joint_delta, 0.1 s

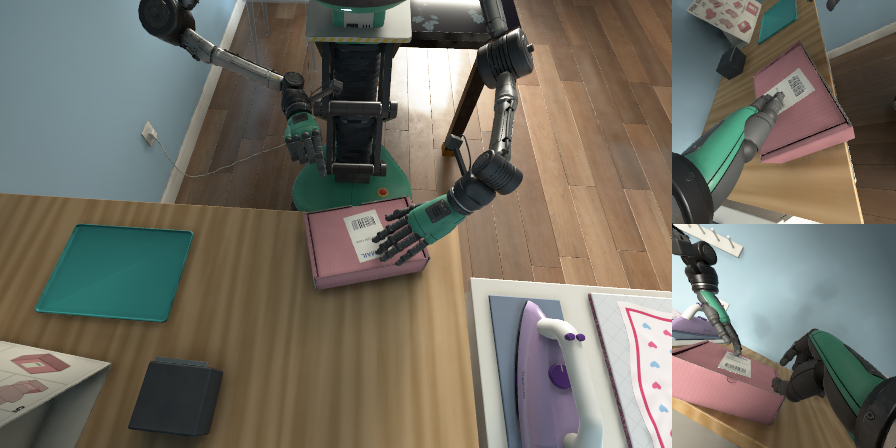R joints 48 55 -86 123 -47 -55 113, 484 -66 945, 71 32 -63, 64 7 76, 11, tips 15 28 124, 15 65 126, 6 43 74, -10 40 66, -21 39 59. L joints 55 23 -36 61 68 -77 -51, 596 150 878, -4 5 -100, -38 92 6, 25, tips 55 -104 74, 27 -144 96, 5 -144 111, -18 -145 97, -40 -122 85. Torso joints 293. Base. Camera 941 2 1551, -47 -4 -88, -6 100 -2

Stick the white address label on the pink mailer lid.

R502497501493503504502501t500500500i500500500m500500500r500500500l500500500 L509482486447482511489487t500500500i500500501m497504503r500500500 B500500501
